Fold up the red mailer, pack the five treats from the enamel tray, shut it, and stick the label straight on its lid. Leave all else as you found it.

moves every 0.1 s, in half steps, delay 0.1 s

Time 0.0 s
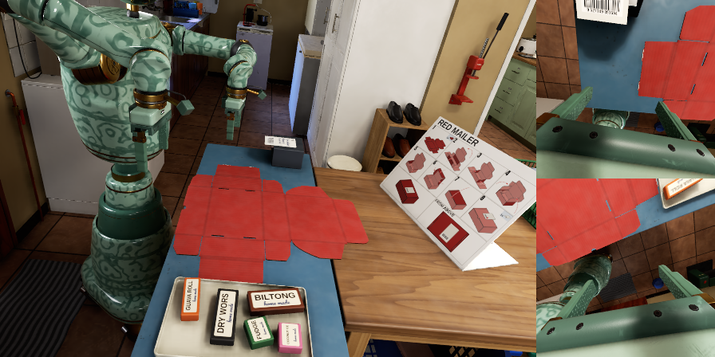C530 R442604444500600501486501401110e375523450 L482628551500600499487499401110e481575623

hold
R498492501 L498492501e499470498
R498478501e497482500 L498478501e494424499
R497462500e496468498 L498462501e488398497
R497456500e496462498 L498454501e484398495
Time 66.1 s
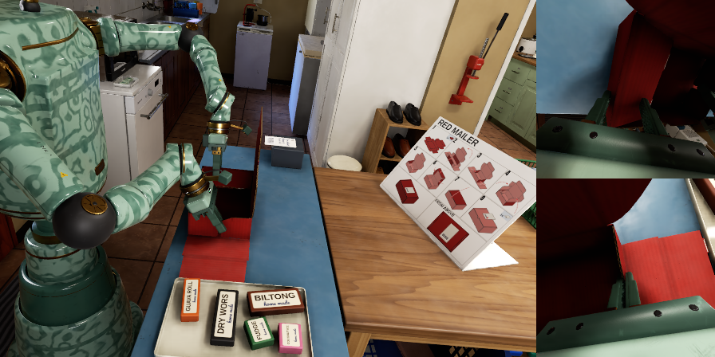C530 R485649443551586500501499400002e433598374 L475643496505597478501478402050e443557565

L500542507524500500500
L500542507517500500494
L501530514517500500500
L501520519520500500500
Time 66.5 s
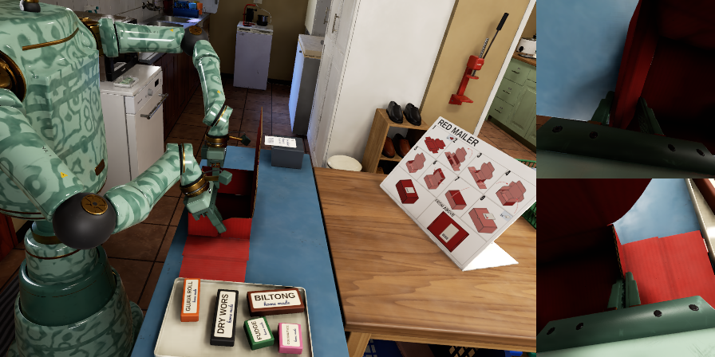C530 R485649443551586500501499400002e433598374 L475651498505600493501493400040e446558557

L501508512514500499500
L501502504507500500480
L501498504
L501496512500500500490
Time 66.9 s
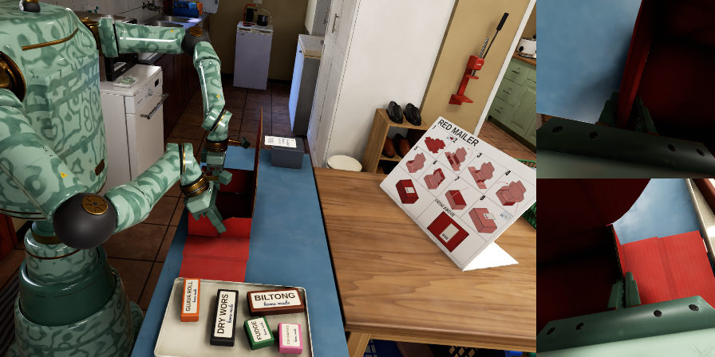C530 R485649443551586500501499400002e433598374 L475652499505600500501500400024e447558554

L500494510501500502490
L501492509503500500490
L501494504504500499491
L501496502503500500493
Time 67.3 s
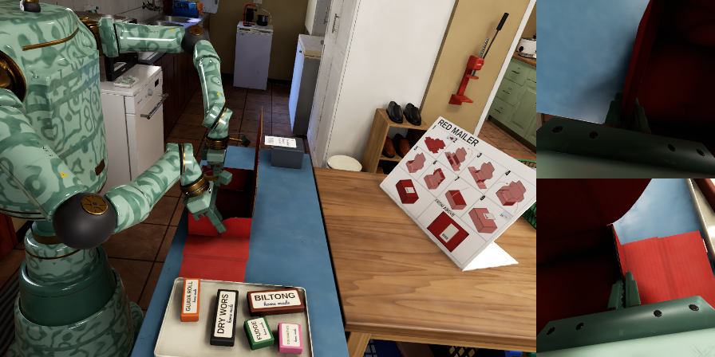C530 R485649443550586500501500400002e433598374 L475651501505600500501500400011e446557556

L502496499500500500495
L500498497500500500495
L500498497500500500495
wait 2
R499512496494500502505 L500500497500500500505
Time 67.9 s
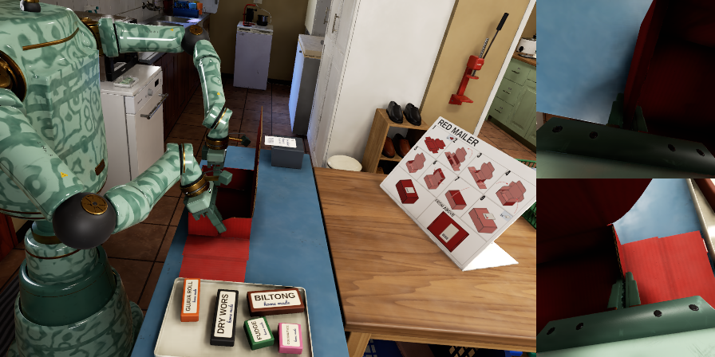C530 R485649443550586500501500400002e433598374 L475651501505600500501500400009e446557556

L500502497
L500506497
R499510498 L500510497
L500512497
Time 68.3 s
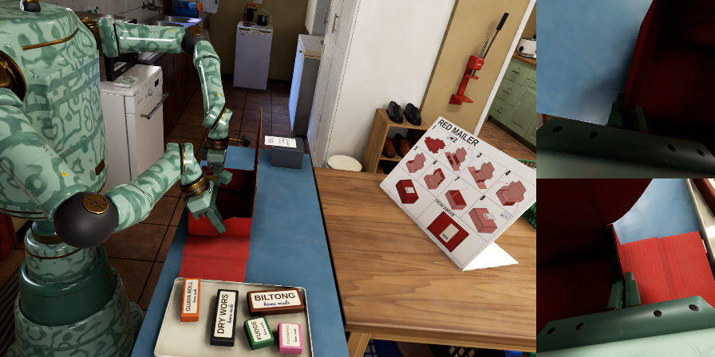C530 R485649443550586499501498400003e433597375 L475652501505600500501500400009e446557556

R499510498498500501523 L500516497
R499508498 L500520497
R499494498 L499518498501498502505
R490474500 L499518498
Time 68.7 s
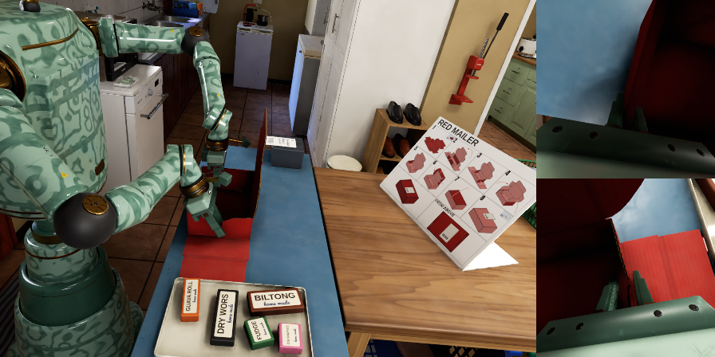C530 R484650442550587499501498400026e433598375 L475652501506600500501500400010e447558555

R477452499
R459426495502500503500
R451416484506498505496 L497512500500500500500
R470446445518494514500
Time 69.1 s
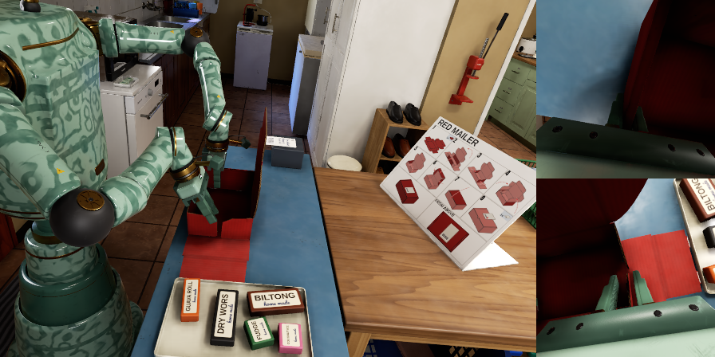C530 R475634440548588503503502400022e433592369 L475653501506600500501500400009e447558555

R489488407530488525496
R499504390540486528500 L499512498
R502508387544486530496
R503518392550486538500
